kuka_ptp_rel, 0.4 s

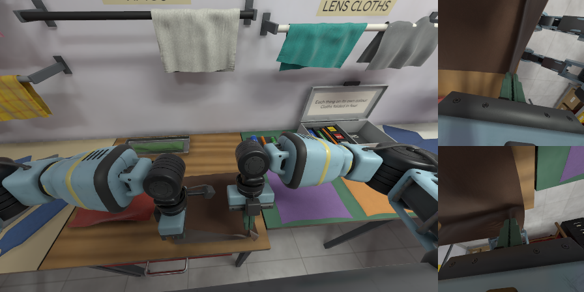R joints 100 32 -87 117 98 -94 87, 327 -101 862, -39 -1 -92, -2 -100 2, 2. L joints 104 30 -91 123 90 -89 3, 322 86 858, -23 1 -97, -97 0 23, 2. Torso joints 407. Base. Head -5 45. Camera 194 -7 1315, 70 -6 -71, -9 -100 0

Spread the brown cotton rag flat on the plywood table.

R: PTP_REL {A1 -1.61, A2 -4.42, A3 0.71, A4 -17.26, A5 6.95, A6 -4.69, A7 -11.68}
R: GRIP(0.0)
L: PTP_REL {A1 -1.16, A2 -0.85, A3 1.09, A4 -11.90, A5 5.37, A6 -1.79, A7 -11.02}
L: GRIP(0.3)
